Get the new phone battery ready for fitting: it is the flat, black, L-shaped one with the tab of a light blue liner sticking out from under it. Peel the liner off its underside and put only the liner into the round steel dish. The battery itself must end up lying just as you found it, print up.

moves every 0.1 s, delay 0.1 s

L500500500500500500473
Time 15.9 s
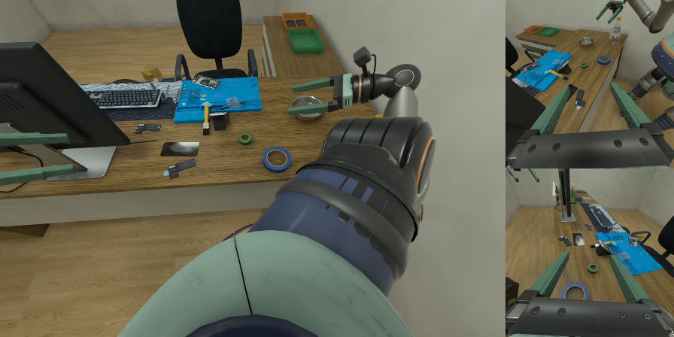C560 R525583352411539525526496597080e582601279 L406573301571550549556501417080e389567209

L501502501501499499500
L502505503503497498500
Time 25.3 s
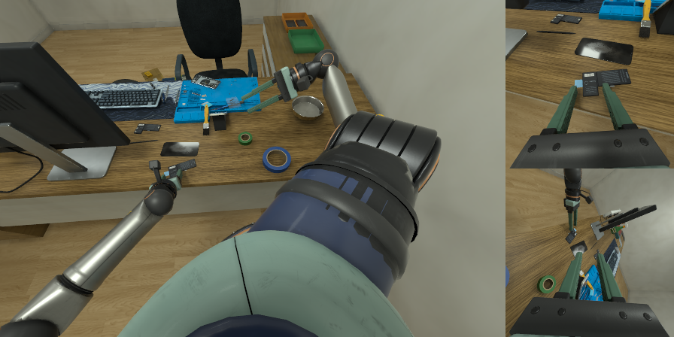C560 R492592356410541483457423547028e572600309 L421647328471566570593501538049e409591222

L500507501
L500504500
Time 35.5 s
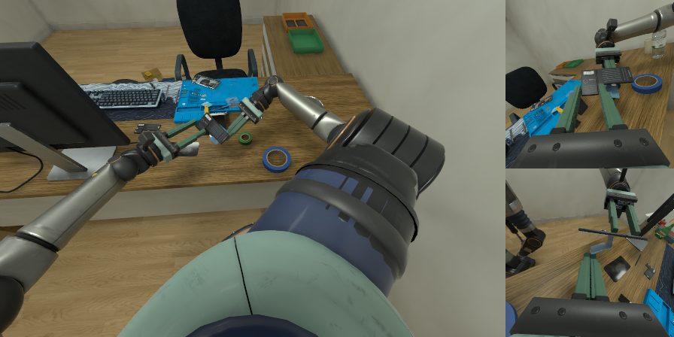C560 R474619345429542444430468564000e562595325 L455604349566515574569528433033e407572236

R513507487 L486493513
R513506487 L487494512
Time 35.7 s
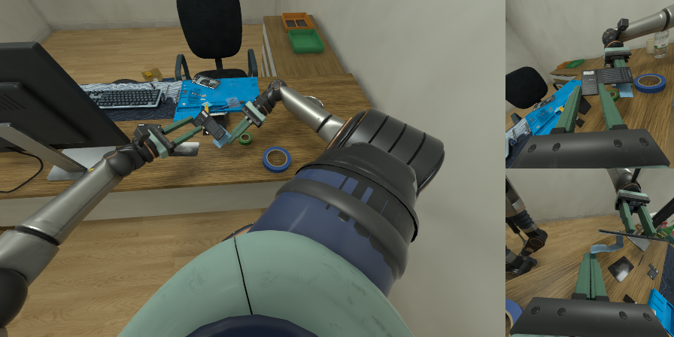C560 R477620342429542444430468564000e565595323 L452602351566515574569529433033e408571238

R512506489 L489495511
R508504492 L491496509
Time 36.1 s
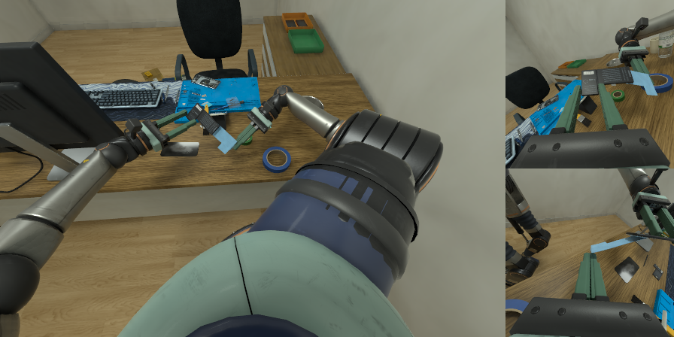C560 R481622338428542444431468565000e570595319 L448600355566515574568529433033e412570243

hold
hold
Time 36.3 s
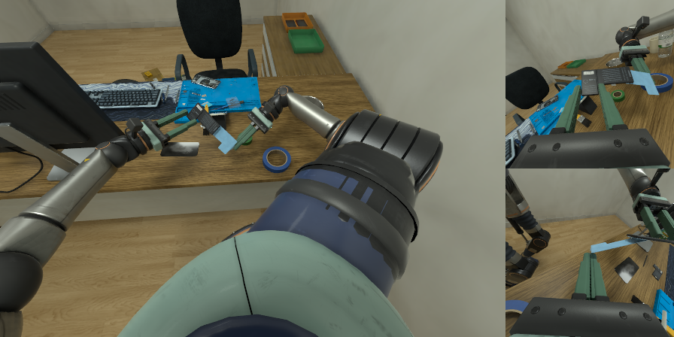C560 R481622338428542444431468565000e571595318 L448601355566515573568529433033e412570243

hold
R503503497 L496498502
R504504496 L495498502
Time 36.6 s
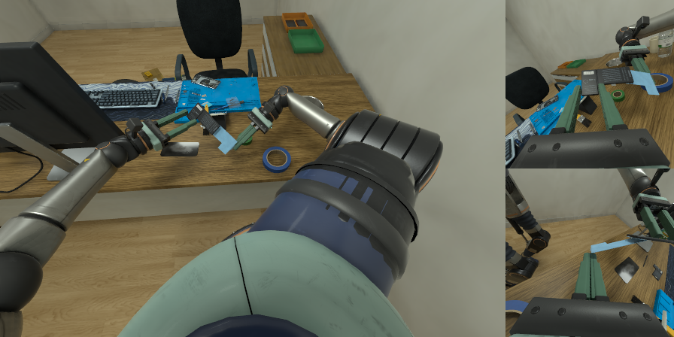C560 R481622338428542444431468565000e571595318 L448601355566515573568529433033e412570243

R506505494 L493497504
R505502495 L497500502
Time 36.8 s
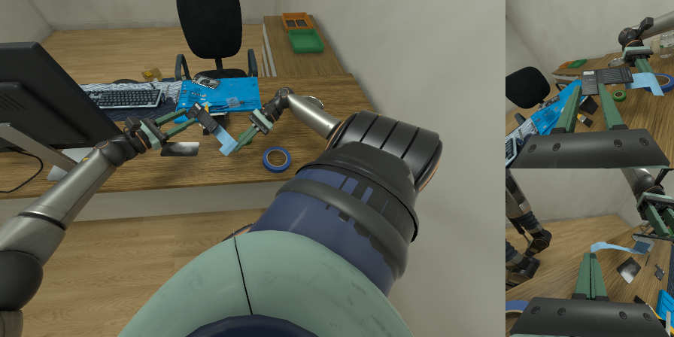C560 R482623337429542444431468565000e571595317 L447600356566515574569529433033e413569244

R505501496 L499500502
R503501497 L499500501
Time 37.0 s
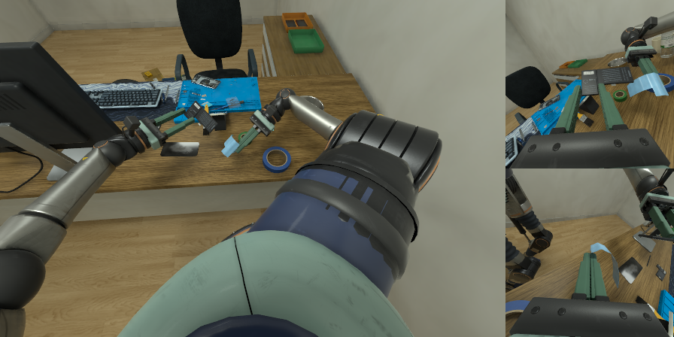C560 R483623336429542444430468564000e572595316 L446600357565515574569528433033e413569244

hold
hold
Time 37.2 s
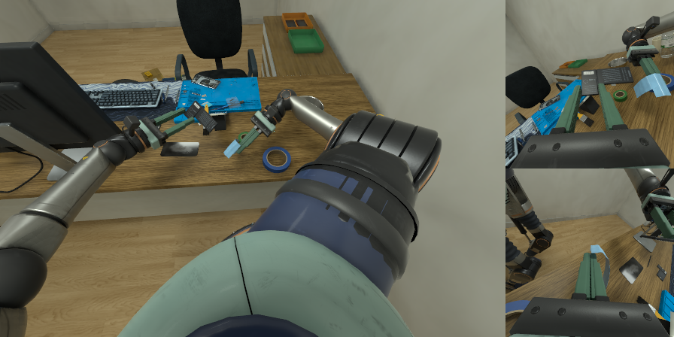C560 R484624335429542444430468564000e573595316 L446600357565515574569528433033e414569244

R500500500
hold
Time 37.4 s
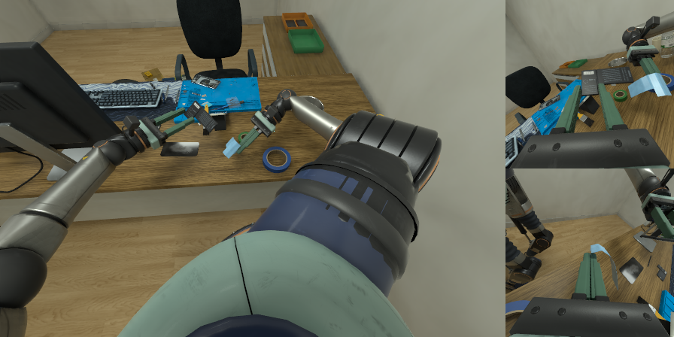C560 R484623335429542444430468564000e573595316 L446600357565515574569528433033e414569244

R501500501
R504499503501502499500 L498501499499497500500
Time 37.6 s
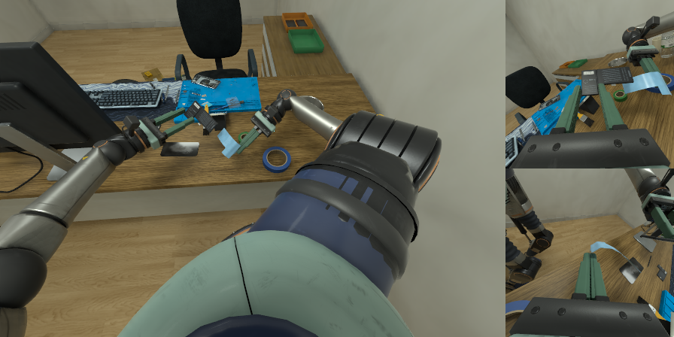C560 R484624335429542444430468564000e573595316 L446600357565515574569528433033e414569244

R507497507503505498500 L496504497497494499500
R512496513506510496500 L493506493494490498500
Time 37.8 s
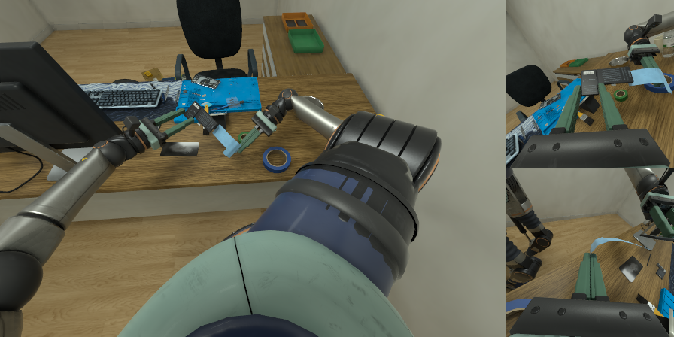C560 R485623336428544446431468565000e574595315 L446600356563516576571528435033e413569243

R516495519508514495500 L490509490493487498500
R519494521509515495500 L488510489492485498500
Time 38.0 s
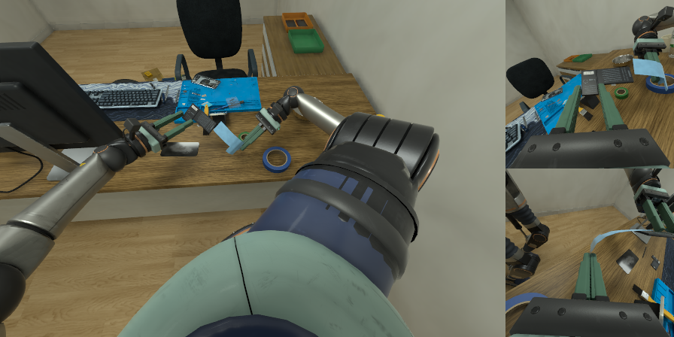C560 R488622340426549455436467570000e577593314 L444602355557519580577523440033e409569240

R519494522509515494500 L488511489491485498500
R520494523509516494500 L488511489491485498500
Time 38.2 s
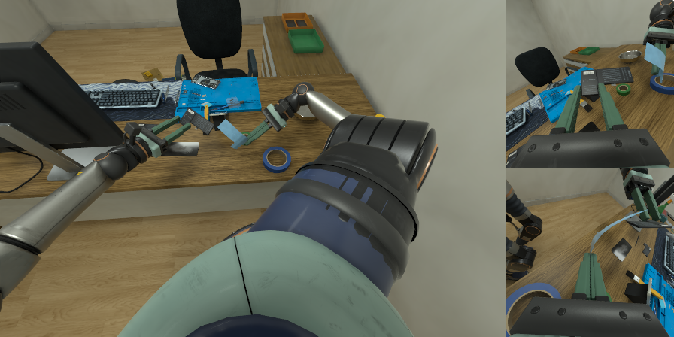C560 R493621345423555467443465574000e582591310 L441604352548523585583519448033e404569235

R521494524509516495500 L488511488492485497500
R521494524509516495500 L488511488492484497500
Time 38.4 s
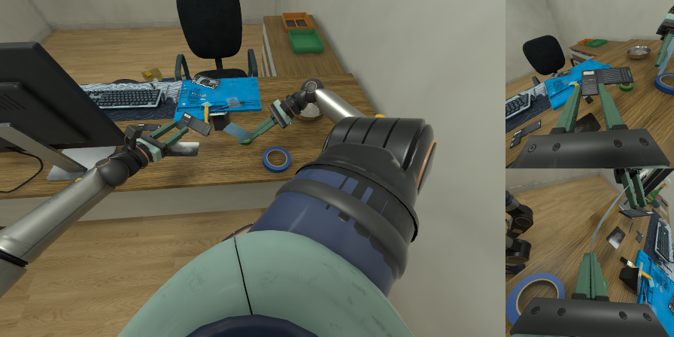C560 R497620350423560480450462578000e586589307 L439607350538528588589514457033e401568231

R522494524509516494500 L488513488491484498500
R525495525509516493500 L488513488491484498500e495499493
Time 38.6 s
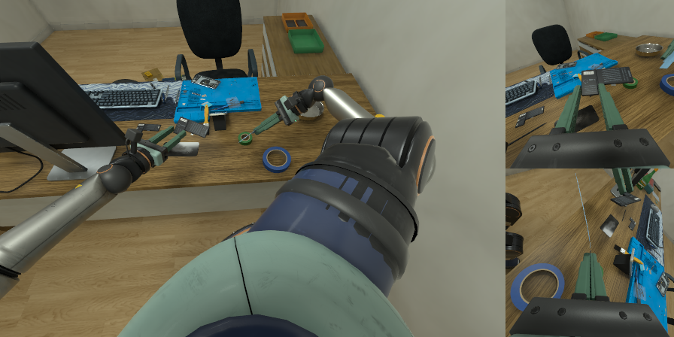C560 R502618355424564494458459581000e588589303 L436609347528533590594510468033e399568229

R526495526508516494500 L488514488492484498500
R527495527508516494500 L488516488492485498500
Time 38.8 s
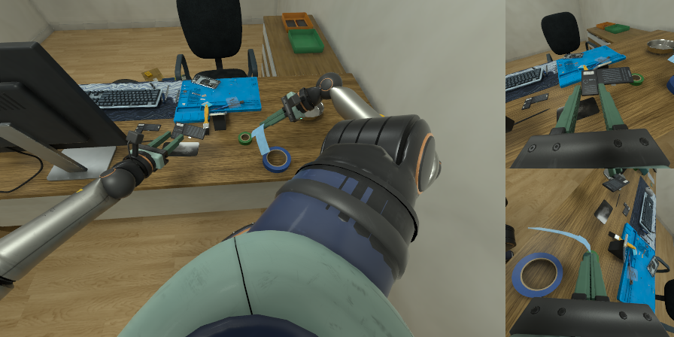C560 R508617361427568507466455583000e590588299 L433612344517538591597507479033e397567227

R529496527508516494500 L488517488491485498500
R531496527508516494500e506496489 L488520487491484498500
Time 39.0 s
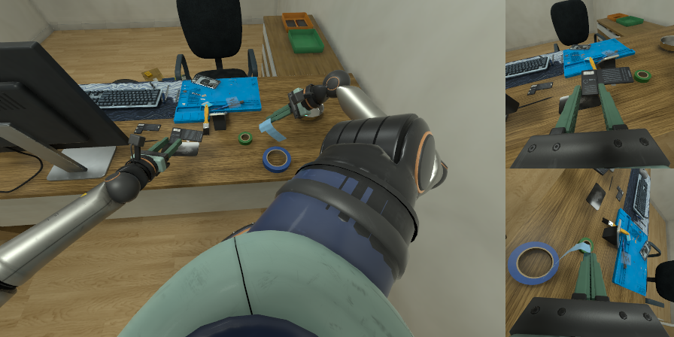C560 R514616366432571519474452583000e592587297 L431616342508543590599504489033e397568226

R533497527508516493500 L488522486491484498500
R534498527508516493500 L488525486492484497500
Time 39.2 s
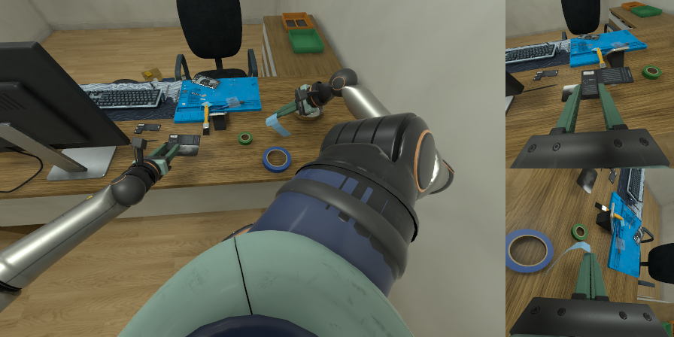C560 R521615372439572531481448583000e593586294 L428620339497549587600503501033e397569226

R534498526507517493500 L488528486492484497500
R534498526507517493500 L489532486491484498500
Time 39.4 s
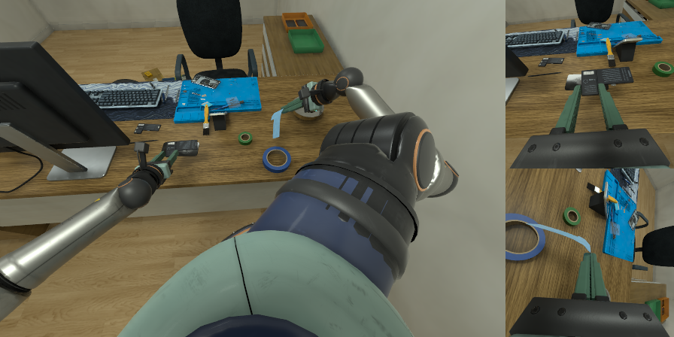C560 R529615378447573542488444582000e594586292 L425626336489555583599501513033e398571226

R534498525508516493500 L489534486491485498500
R533498525508516493500 L490536487493487498500
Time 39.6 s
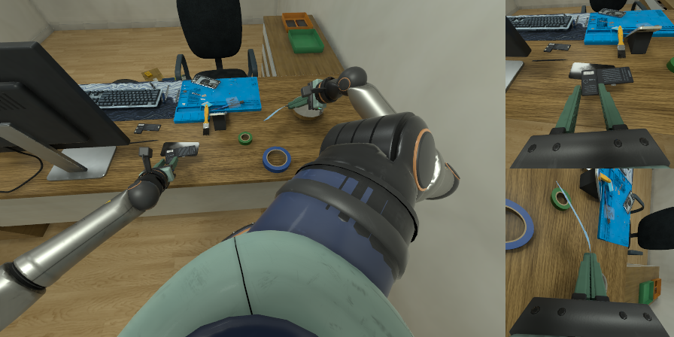C560 R536614383457573552495440580000e594586291 L423633333480560577597501525033e400575227

R531498524508517493500e499502499 L492536490495489499500
R530499523508517493500 L495531494497494499500
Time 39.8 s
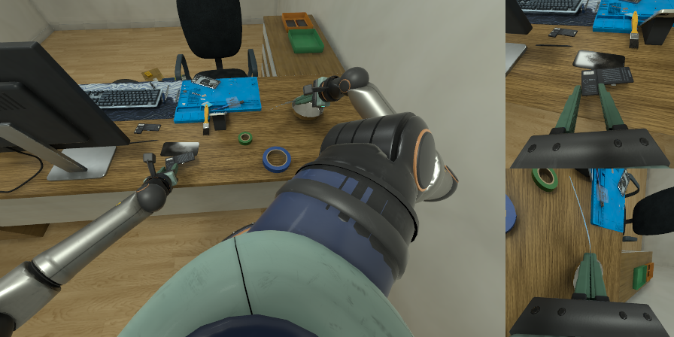C560 R543614388467572561501436577000e593587290 L421641330474564572594501534033e403578227

R529498522508517493500 L499523498498498500500
R528497520508517493500 L500514500
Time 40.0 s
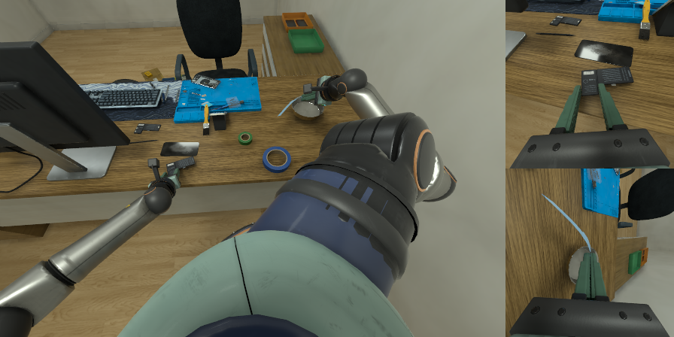C560 R550614393479570569507431572000e593588290 L420647329471566570593501537033e405582228

R527498519508516493500 L501507500500500500516
R527498519508516493500e491508507
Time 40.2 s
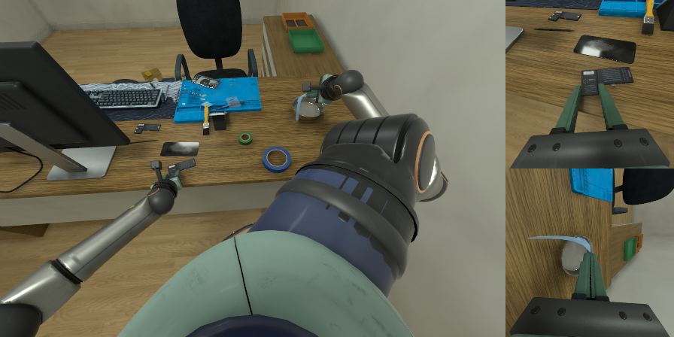C560 R555613397492567574512427567000e591590291 L420649329471566569593502537033e407583228

R526497519508517493500
R525497519508517493500
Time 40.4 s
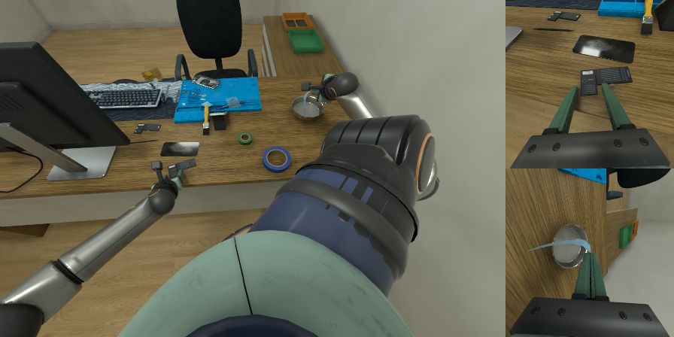C560 R561613401504562578515422561000e589592292 L420649329471566570593501537049e407583228

R525497517508517493500
R525497516507516493500e487509512
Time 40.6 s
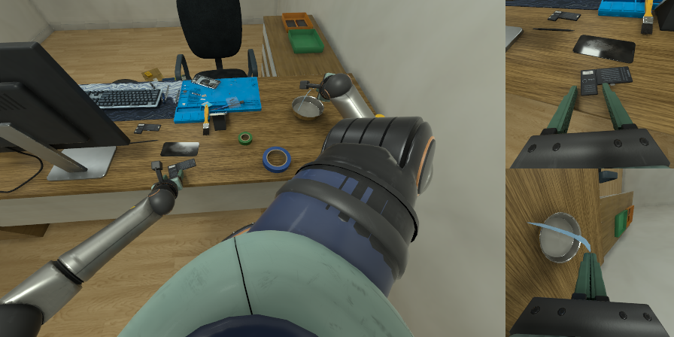C560 R566612405517557580518418555000e586594295 L420649329471566570593501537049e407583228

R523498515507515494500e488506512
R517498511506511495500 L499502500
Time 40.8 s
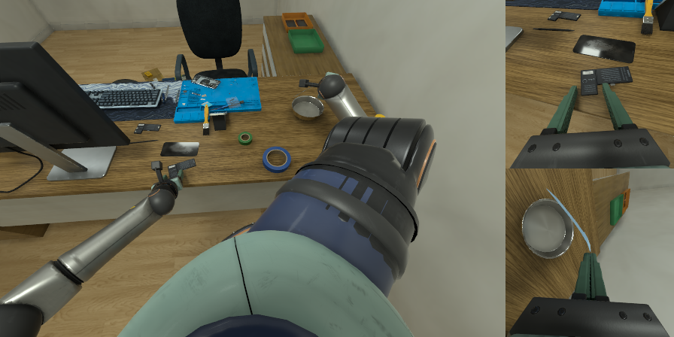C560 R572612409529552580520415548000e583597297 L420649329471566570593501537049e407583228

R510499506504507497500
R504500502
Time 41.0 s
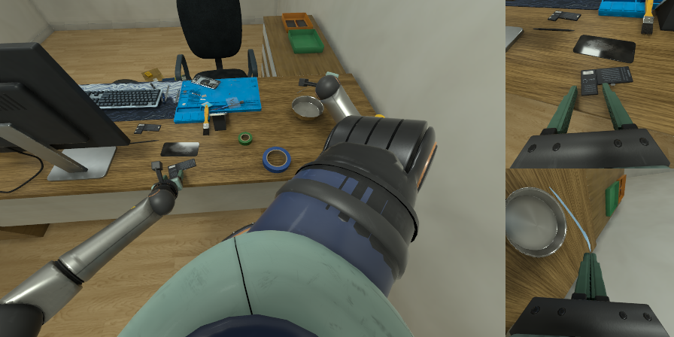C560 R575612411536548580520412543000e581598299 L420650329471566570593501537049e407584228

R501500501500501499500
hold
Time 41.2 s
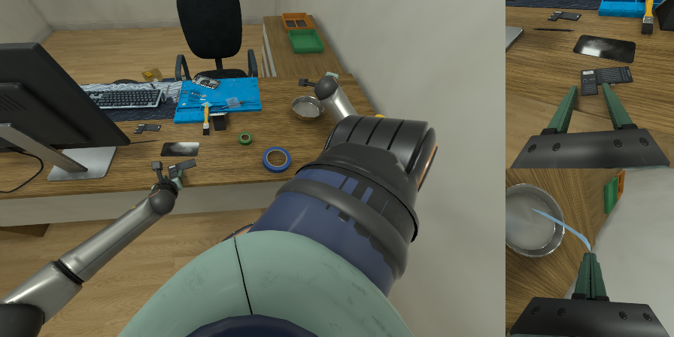C560 R575612411538547580521412542000e580598300 L420650329471566570593501537049e407584228

hold
R504507498 L499497500
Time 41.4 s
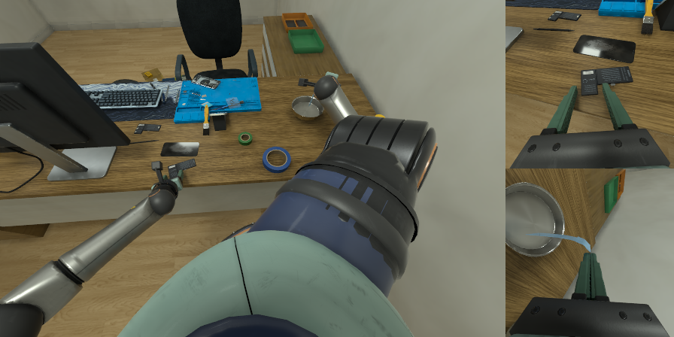C560 R575612411538547580520412542000e580598300 L420650329471566570593501537049e407584228

R508515496 L499491499
R509525495e500505487 L502478496
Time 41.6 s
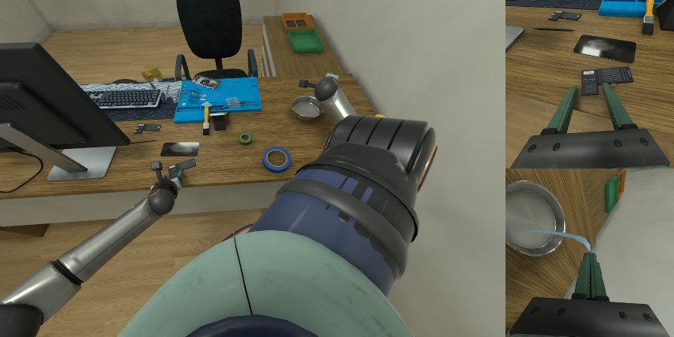C560 R577614410538547580520412542000e580599299 L420649329471566569593501537049e407583228

R507530495e492512486 L505468491
R504531495e484518486 L507462483
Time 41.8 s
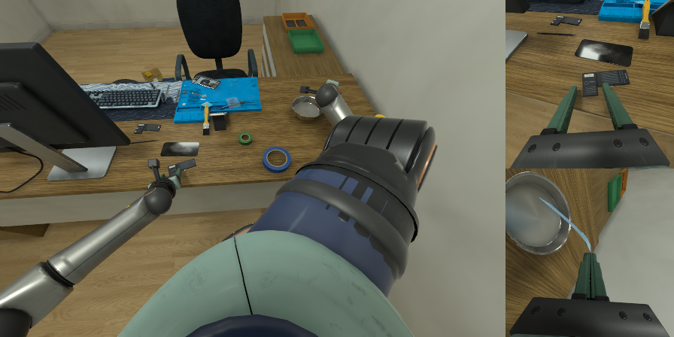C560 R578620409538547580520412542000e580600297 L421643327471566570593501537049e405581227

R500529496e484515489 L509460477
R498527497e488510492 L510462476
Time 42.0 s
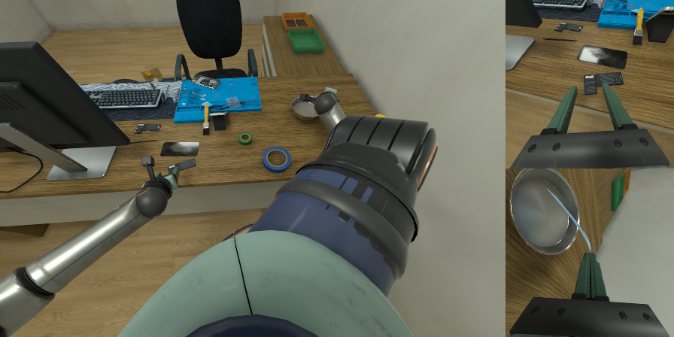C560 R579626408538547580520412542000e577603294 L422635323471566570593501537049e401578225

R498525497e486511493 L510466478
R499519497e485511494 L507475484
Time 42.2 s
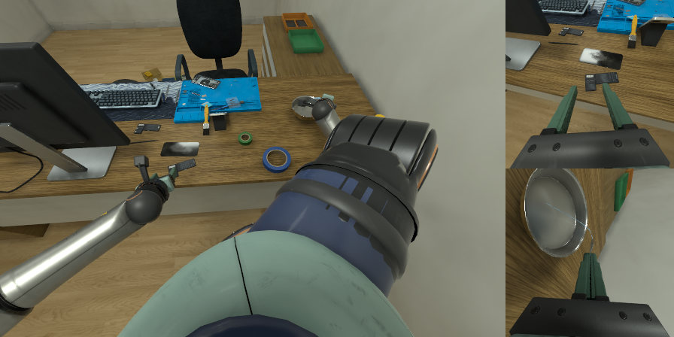C560 R579632408538547580520412543000e574606292 L425627318471566570593501537049e398574222

R499511498500500500516e488508496 L504484490
R500506499 L502492495
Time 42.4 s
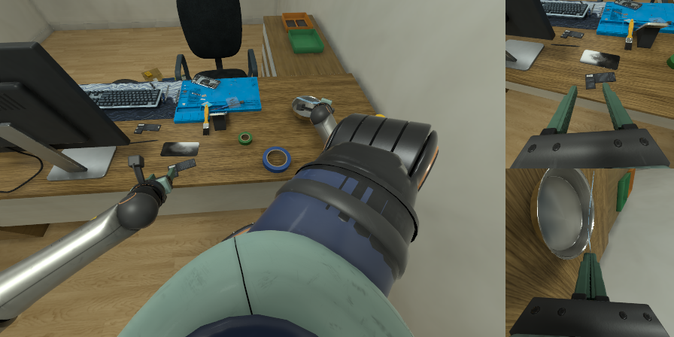C560 R578635407538547580520412543000e571608290 L426622315471566570593501537049e396572221

hold
hold
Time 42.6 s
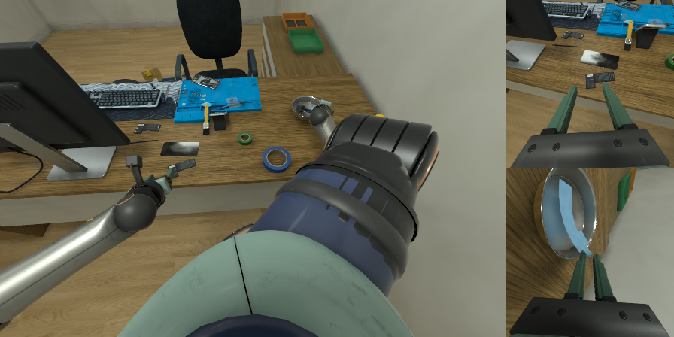C560 R578636407538547580520412542016e569609290 L426621314471566570593501537049e395571220

hold
hold
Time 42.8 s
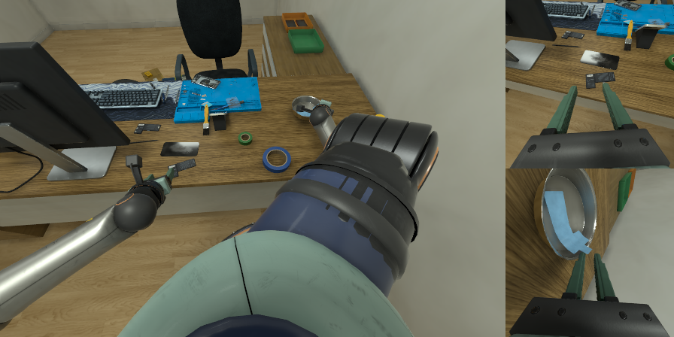C560 R578636407538547580520412543016e569609290 L426621314471566570593501537049e395571220

hold
hold
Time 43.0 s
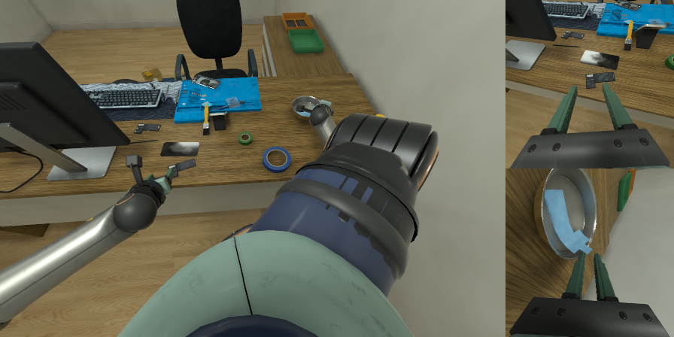C560 R578636407538547580520412543016e569609290 L426621314471566570593501537049e395571220

hold
R499496497
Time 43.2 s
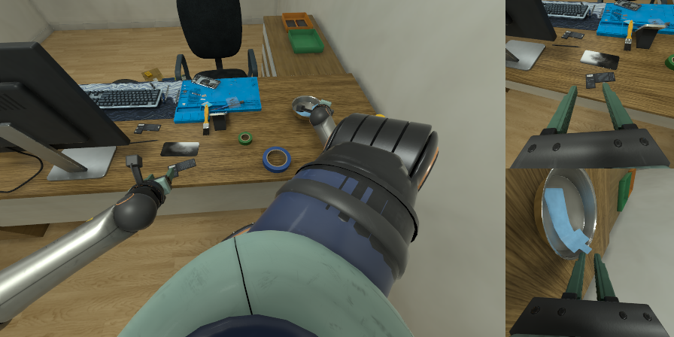C560 R578636407538547580520412543016e569609290 L426621314471566570593501537049e395571220

R497490493
R493482486501501501500
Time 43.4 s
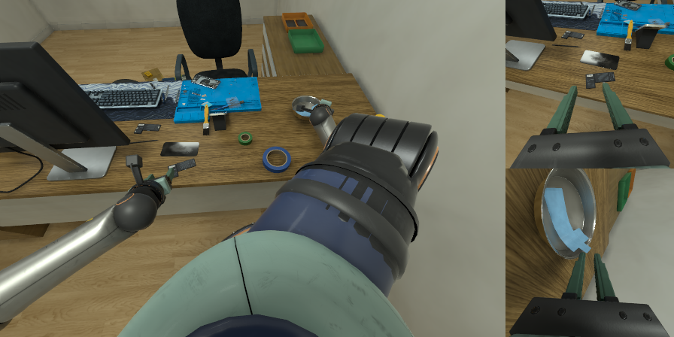C560 R578635406538547580520412543016e569609289 L426621314471566570593501537049e395571220

R490474480501501502500e504500487
R489466476502503505500e503500486
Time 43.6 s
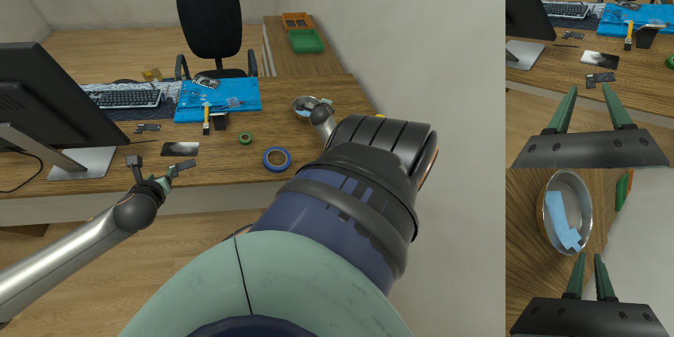C560 R576631402538547580521412542016e570609287 L426621314471566570593501537049e395571220

R489463474503504507528e499502487
R488463474504505508500e495503488
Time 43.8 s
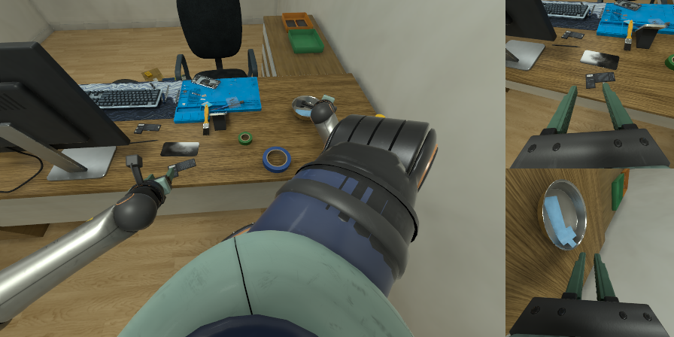C560 R574623397538547580526412540017e571609284 L426621314471566570593501537049e395571220

R489465476504505508500e494503492
R492473482503504507500e495503496
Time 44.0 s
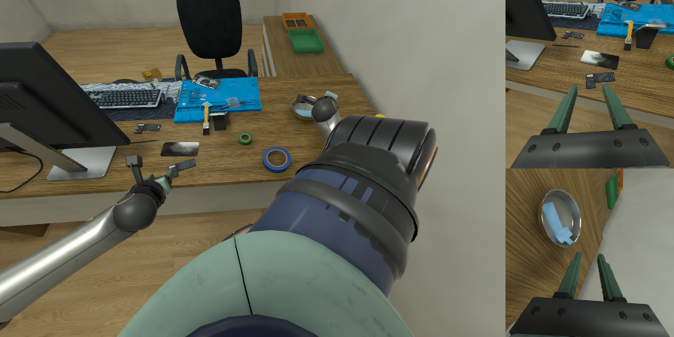C560 R571615392538547580532412536035e570610281 L426621314471566570593501537049e395571220

R495484489502503504500e496503499
R498492495
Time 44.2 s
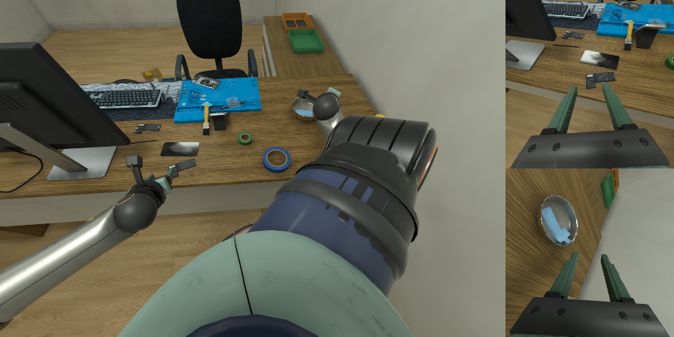C560 R570610388538547580537413533044e569610280 L426621314471566570593501537049e395571221

hold
R500500500
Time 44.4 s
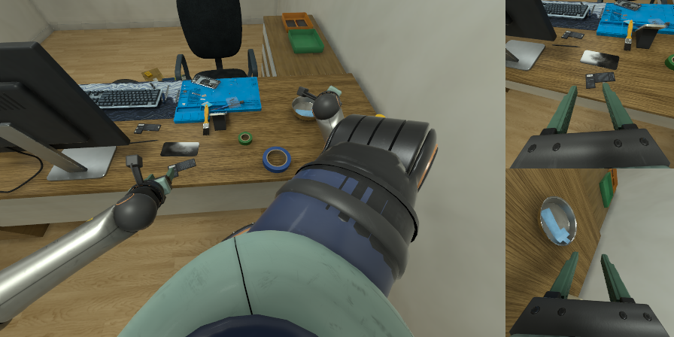C560 R569608388539547580538413533044e568611280 L426621314471566570593501537049e395571220

hold
R500500500500500501500
R500500500
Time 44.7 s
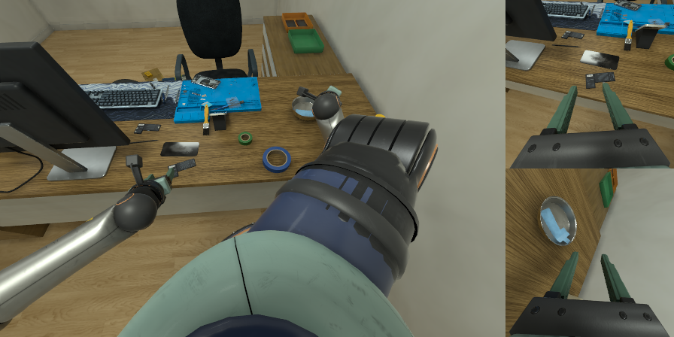C560 R569608388539547580538413533044e568611280 L426621314471566570593501537049e395571220

hold
hold
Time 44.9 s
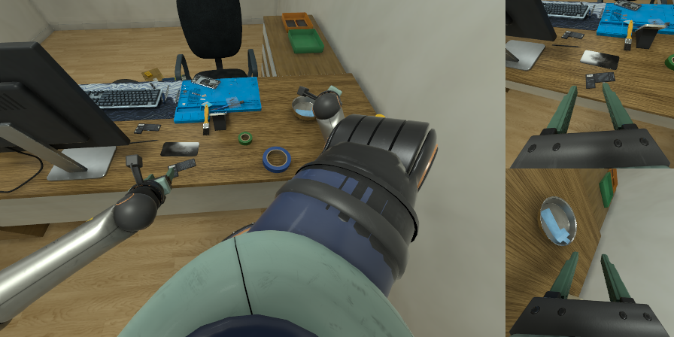C560 R569608388538547580539414532044e568611280 L426621314471566570593501537049e395571220

hold
hold
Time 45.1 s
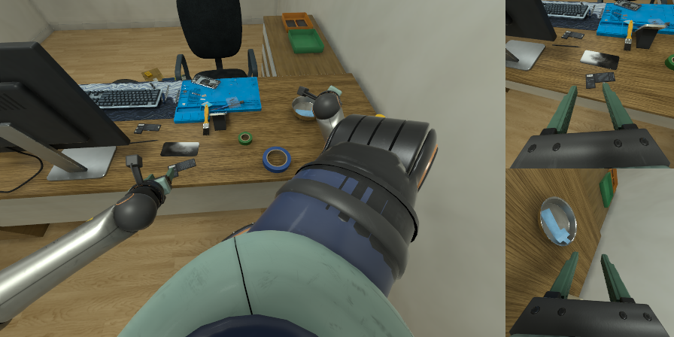C560 R569608388538547580539414533044e568611280 L426621314471566570593501537049e395571220

hold
hold
